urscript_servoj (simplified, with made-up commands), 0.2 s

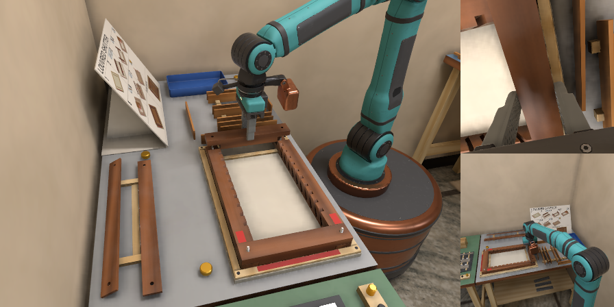R joints -21 1 107 0 71 -164, 614 213 79, 1 0 -100, 9 -100 0, 39. Camera 794 966 607, -13 -77 -62, -99 16 2
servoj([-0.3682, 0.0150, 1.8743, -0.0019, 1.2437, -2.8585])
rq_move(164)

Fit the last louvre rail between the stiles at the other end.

servoj([-0.3687, 0.0174, 1.8757, -0.0018, 1.2401, -2.8577])
rq_move(253)
